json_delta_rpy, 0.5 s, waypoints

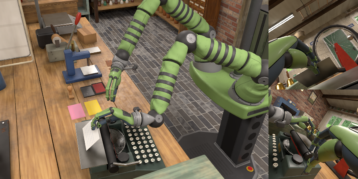R 744 14 183, 37 49 -79, 47 63 62, 44, tips 15 11 146, 23 70 144, 6 70 143. L 875 206 205, 89 -9 -44, -44 5 -90, 0, tips 15 -34 146, 23 -49 144, 7 -49 144. Camera 1034 1001 945, -31 -76 -57, -93 38 0

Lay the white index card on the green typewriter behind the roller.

{"right": {"position": {"x": -0.6, "y": 0.3, "z": -0.1}, "grip": 0.38, "thumb": {"thumb_x": 0.1, "thumb_y": -0.5, "thumb_z": -0.2}, "index": {"index_x": 0.1, "index_y": 0.2, "index_z": 0.0}, "middle": {"middle_x": 0.0, "middle_y": 0.2, "middle_z": 0.1}}, "left": {"position": {"x": -0.5, "y": -0.1, "z": -30.0}, "thumb": {"thumb_x": 0.5, "thumb_y": -4.0, "thumb_z": 0.0}, "index": {"index_x": 0.0, "index_y": 1.9, "index_z": -0.4}, "middle": {"middle_x": -0.5, "middle_y": 1.9, "middle_z": -0.4}}}
